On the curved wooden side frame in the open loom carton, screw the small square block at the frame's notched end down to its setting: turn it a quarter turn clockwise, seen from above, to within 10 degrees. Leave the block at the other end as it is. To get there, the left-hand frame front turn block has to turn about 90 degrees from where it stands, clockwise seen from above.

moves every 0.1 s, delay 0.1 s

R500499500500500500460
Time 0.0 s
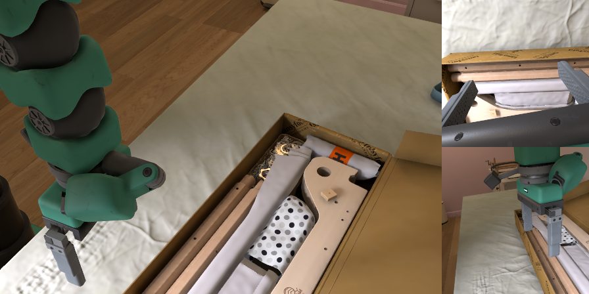C542 R464620336501600500539500592110e433505355

R504499503500499500460
R510499507500497500460
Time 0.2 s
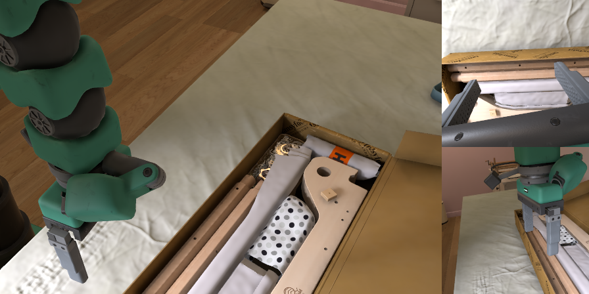C542 R464620336501600500539500592086e433505355

R521499512500494500466
R532499518500490500500
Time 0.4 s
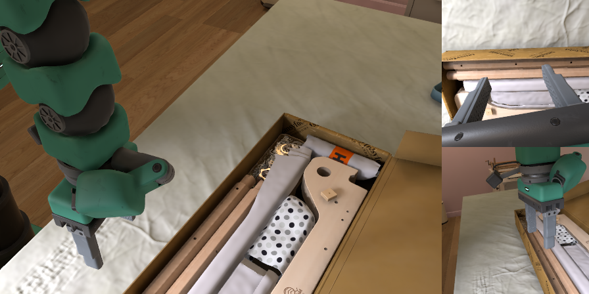C542 R467620338500600500537500593058e435505356

R541500524500488500500
R545501527500487500500
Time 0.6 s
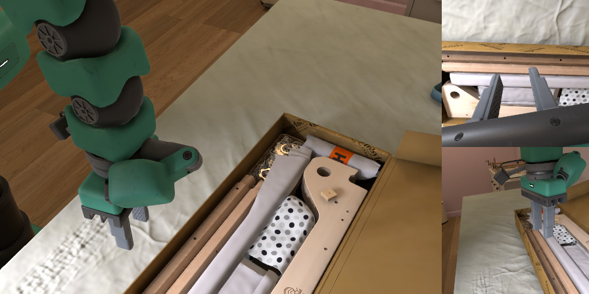C542 R474620342500600500529500596036e439506358

R547502527500486499500
R548501527500486499500
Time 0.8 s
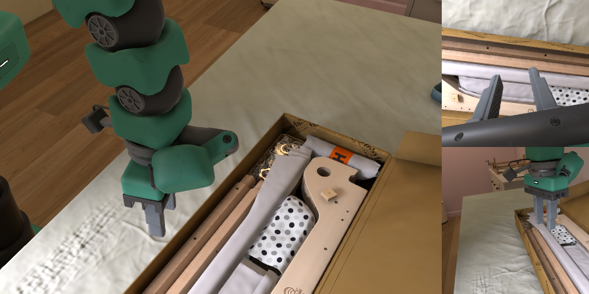C542 R484621348500600500520500598036e447508363

R546503528500486500500
R548504527500486499500
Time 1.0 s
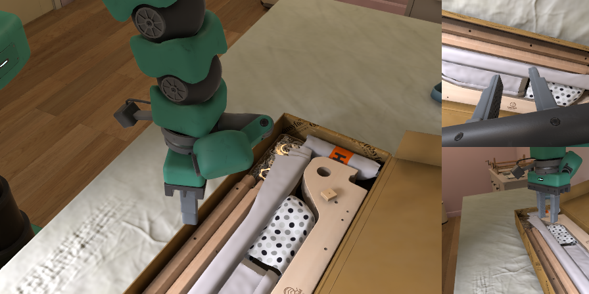C542 R494621353500600500510500600036e454510368

R547505527500486499500
R547506527500486499500
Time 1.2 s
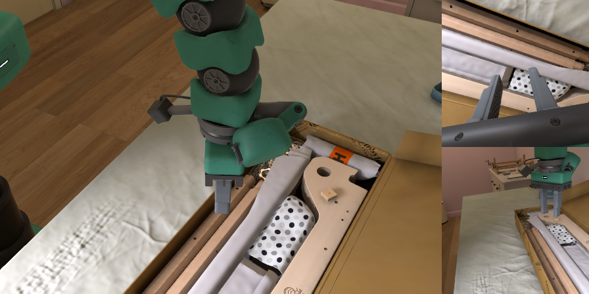C542 R504622359500600500500500600036e462514374

R547509528500486499500
R546509527500486499500
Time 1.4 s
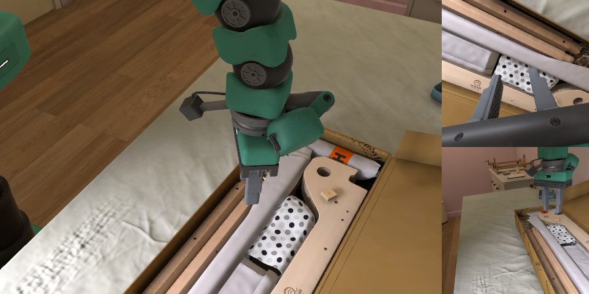C542 R514624364500600500489500599036e469518379

R547512526500486499500
R546514526500486499500
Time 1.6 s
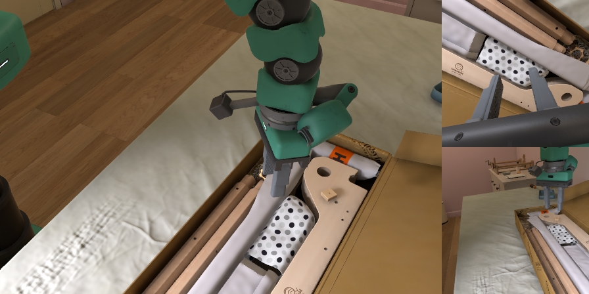C542 R524626370500600500479500598036e476523385

R543519525500486499500
R541522523500486499500
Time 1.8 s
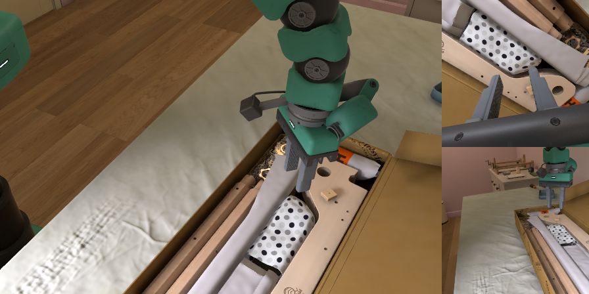C542 R534629375499600500469500595036e483530390

R536524519500488499500
R527524516500490499500
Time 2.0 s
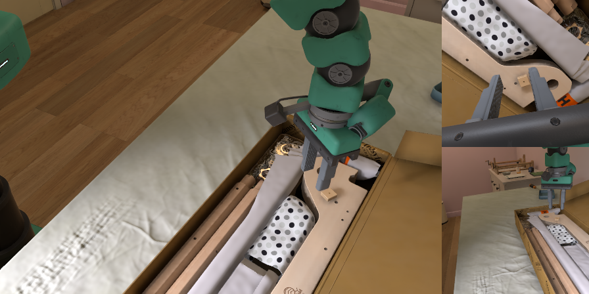C542 R542634380499600500460500592036e489540395

R518520510500492499500
R510514506500495499500
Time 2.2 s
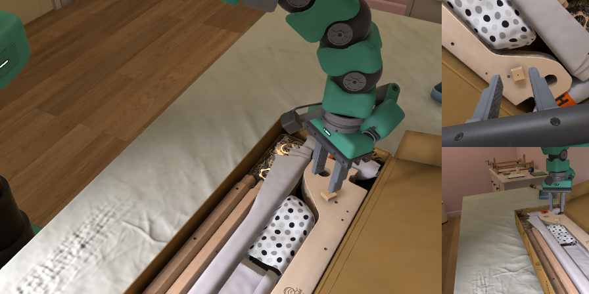C542 R547639383499600500454500589036e493549398

R505508502500497499500
hold
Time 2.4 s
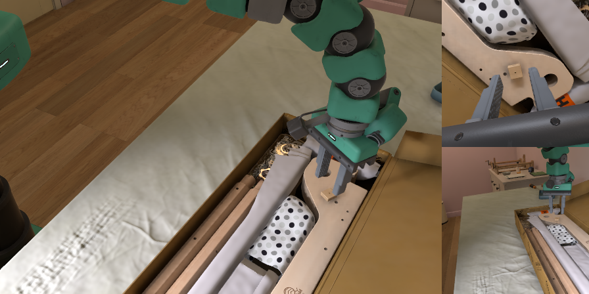C542 R549643384499600500451500587036e495555399

hold
R499499500
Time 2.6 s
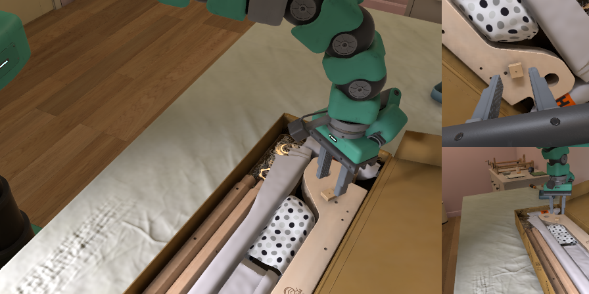C542 R550643384500600500450500587036e495556399

R499499500
hold
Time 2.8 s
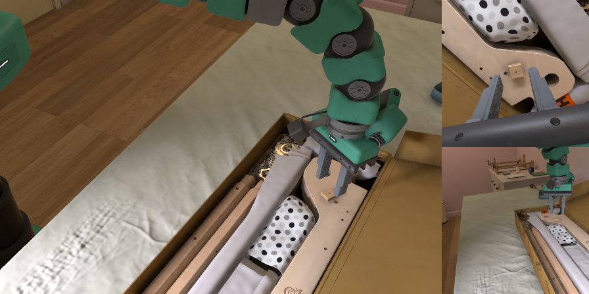C542 R549643384500600500450500587036e495556398

hold
R499497500
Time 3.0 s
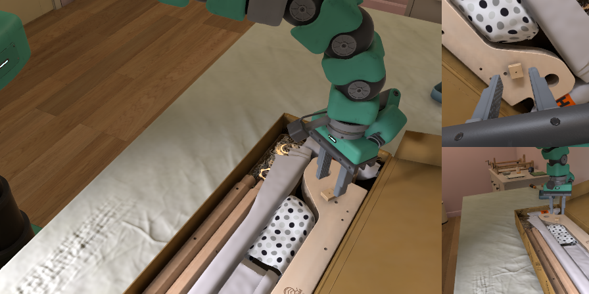C542 R549643384500600500450500587036e495556398

hold
hold
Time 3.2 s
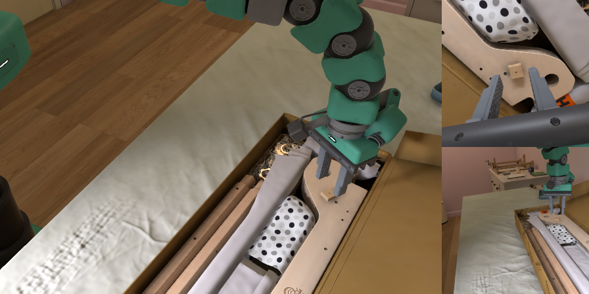C542 R549643384500600500450500587036e495555398

hold
R500501500
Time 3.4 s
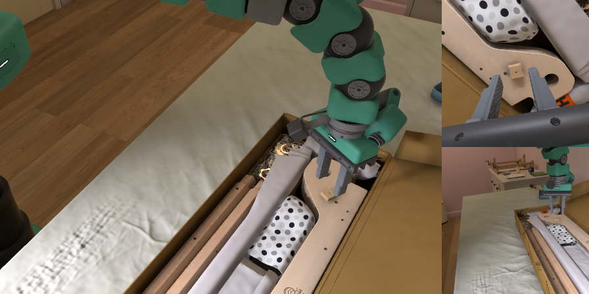C542 R549643384500600500450500587036e495555398

R501505501
R501509502
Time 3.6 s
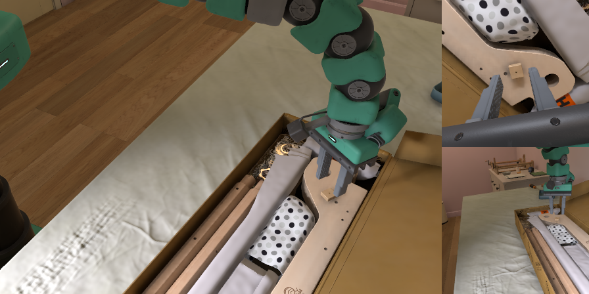C542 R550643384500600500450500587036e495555398

R501512502
R500512501
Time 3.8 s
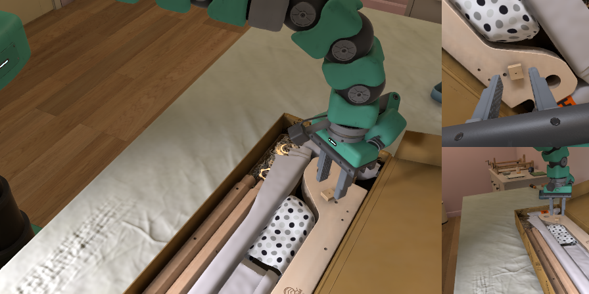C542 R550646384500600500450500587036e495558399

R500511500
R500506500
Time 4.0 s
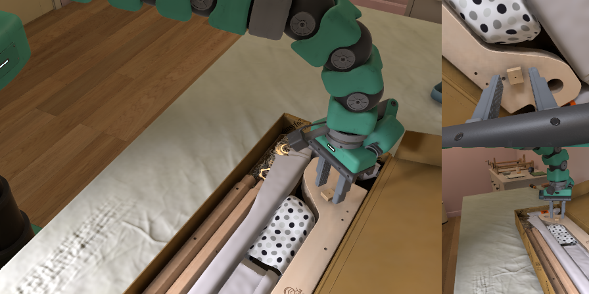C542 R550649384499600500450500587036e495561399

R500503500
hold
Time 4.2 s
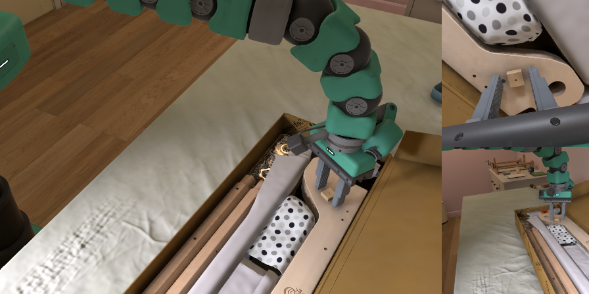C542 R550650384500600500450500587036e496563399

R500498500500500499478
hold
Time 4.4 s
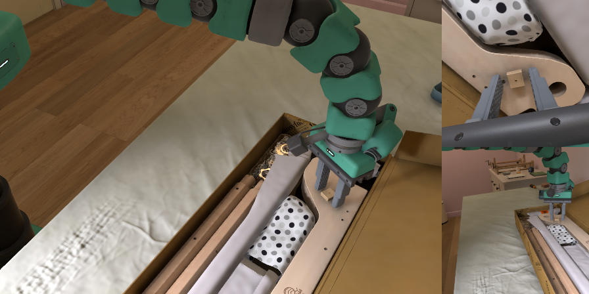C542 R550651384500600500450500587036e496563398

R499498501
hold
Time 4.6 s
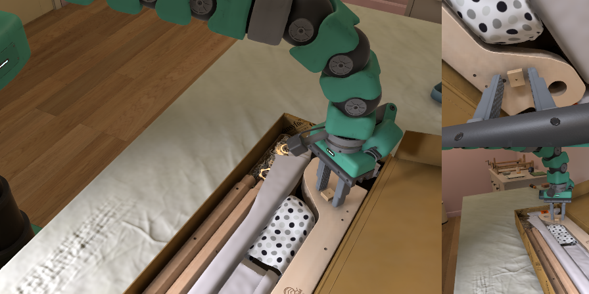C542 R550650384501600500450500587020e495562398

hold
hold
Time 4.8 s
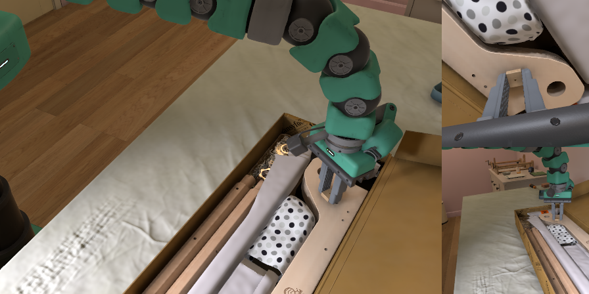C542 R550650384501600500450500587019e495562398

R499499500500504500495
R499499500500511500500
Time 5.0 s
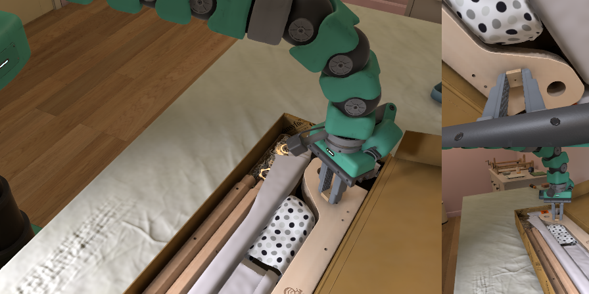C542 R550650384501600500451500587019e495562398

R499499500500521500500
R499499500500530500500
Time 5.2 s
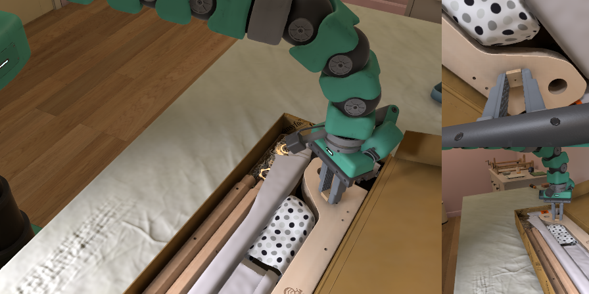C542 R550650384501600500460500592019e495562399

R499499501500535500500
R499499501500536500500
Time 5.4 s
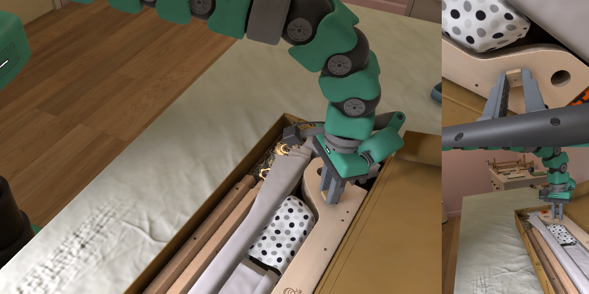C542 R550650384501600500482500598019e495563400

R500499501500537500500
R500499500500537500500
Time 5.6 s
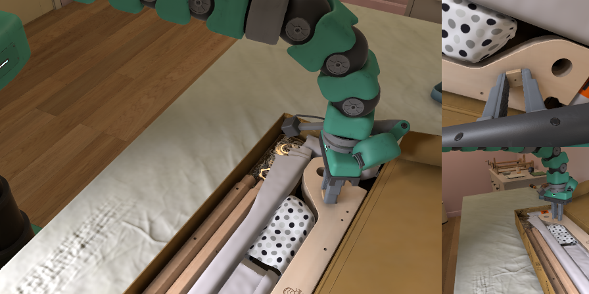C542 R550650384501600500509500600019e495563401

R500499500500537501500
R499499500500536501500
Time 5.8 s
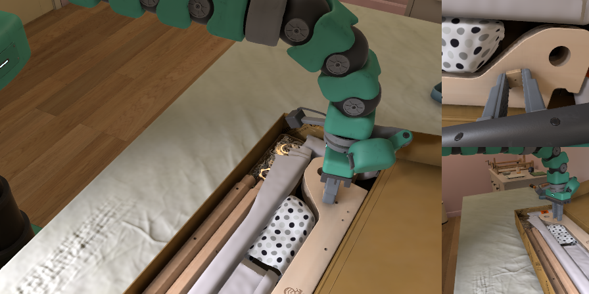C542 R550650384501600500535500594019e495566402

R499499500500536500500
R499499500500537500500e500501500
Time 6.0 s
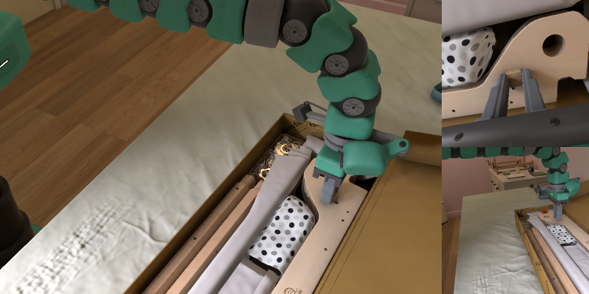C542 R550650384501600500558499582019e495568403

R499499500500532501500e501495496
R500499500500523501500
